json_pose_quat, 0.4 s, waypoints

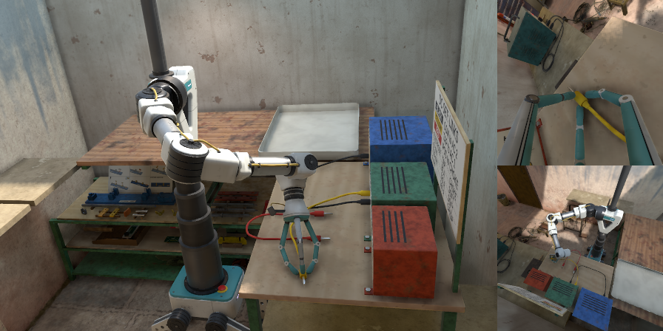R 525 -471 16, 17 -67 -72, -17 70 -69, 24, tips 0 -18 199, 17 9 199, -17 9 199. Base. Camera 723 -1508 867, -26 86 -43, 96 24 -11
{"arm": {"position": [0.525, -0.471, 0.016], "rotation": [0.047, -0.110, 0.922, -0.369], "gripper": 0.024, "thumb": [0.000, -0.018, 0.199], "index": [0.017, 0.009, 0.199], "middle": [-0.017, 0.009, 0.199]}, "base": [0.000, 0.000, 0.000]}

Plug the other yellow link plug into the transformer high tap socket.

{"arm": {"position": [0.524, -0.472, 0.015], "rotation": [0.046, -0.110, 0.922, -0.368], "gripper": 0.005, "thumb": [0.000, -0.011, 0.197], "index": [0.008, 0.005, 0.197], "middle": [-0.007, 0.004, 0.197]}}
